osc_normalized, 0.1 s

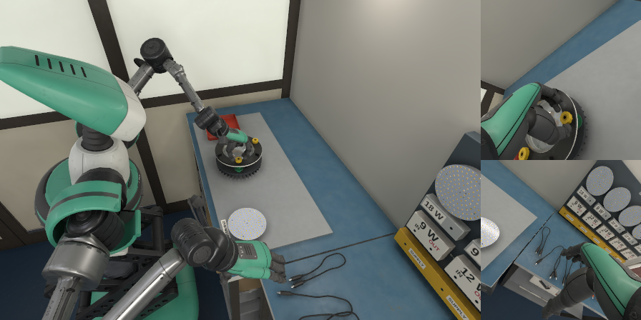R 387 -391 1017, 0 0 -100, 100 0 0, 96, tips 15 -12 123, 21 106 124, 4 106 125, -13 107 122, -28 104 102. L 494 100 913, 0 2 -100, -99 -13 0, 30, tips 14 -24 124, 23 -69 125, 6 -70 125, -10 -41 62, -22 -39 56. Base. Camera 296 -664 1605, 19 72 -67, 96 -27 -1

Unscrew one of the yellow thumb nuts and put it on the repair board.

[0.000, 0.000, 0.000, 0.000, 0.000, 0.000, -1.00, 0.000, 0.000, 0.000, 0.000, 0.000, 0.000, 0.000, 0.000, 0.000, 0.000, 0.000, 0.000, 0.000, 0.000, 0.000, -0.004, -0.001, 0.001, -0.012, 0.010, -0.301, 0.37, 0.000, 0.000, 0.000, 0.000, 0.000, 0.000, 0.000, 0.000, 0.000, 0.000, 0.000, 0.000, 0.000, 0.000, 0.000, 0.000, 0.000, 0.000]
